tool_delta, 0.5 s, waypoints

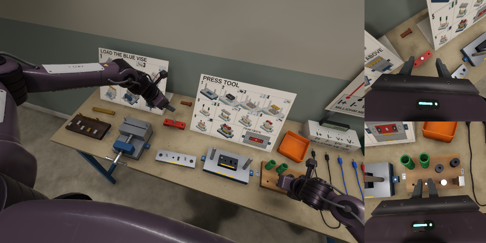R 411 688 224, 16 87 47, 95 0 -32, 15. L -62 574 534, 47 84 28, 52 0 -85, 57. Base. Camera 1617, 0 80 61, 100 0 0

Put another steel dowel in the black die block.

R483502529501499501506 L500500500 B500500500
